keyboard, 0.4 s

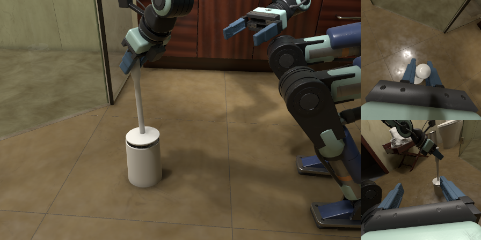R 160 254 829, -75 24 -61, -61 9 79, 94. L -121 304 755, -47 78 41, 66 1 75, 27. Camera 652, 0 52 85, 100 0 0

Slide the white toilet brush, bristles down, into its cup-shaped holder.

L> a4 f5 w2 x27
